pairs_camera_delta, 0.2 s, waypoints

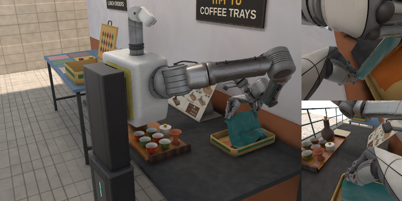R 406 86 1561, -38 92 12, -45 -30 84, 0, tips 18 45 135, 26 52 135, 6 51 136, -11 51 132. L 574 49 1637, 40 78 49, -45 -30 84, 0, tips 17 -44 135, 25 -54 136, 7 -52 136, -11 -51 131. Base. Camera 828, -4 -93 -36

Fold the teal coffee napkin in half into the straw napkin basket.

R: position x=-4 y=+6 z=+12 rotation rx=+0.1 ry=+0.1 rz=-0.1 thumb thumb_x=+3 thumb_y=+20 thumb_z=-7 index index_x=-3 index_y=-9 index_z=-4 middle middle_x=+0 middle_y=-6 middle_z=-3 ring ring_x=+0 ring_y=+0 ring_z=+0 | L: position x=-5 y=+6 z=+14 rotation rx=+0.1 ry=+0.0 rz=+0.1 thumb thumb_x=+3 thumb_y=-22 thumb_z=-8 index index_x=-3 index_y=+12 index_z=-4 middle middle_x=-1 middle_y=+6 middle_z=-3 ring ring_x=+0 ring_y=-1 ring_z=+0 | base forward=+0 left=+0 turn_left=+0.0
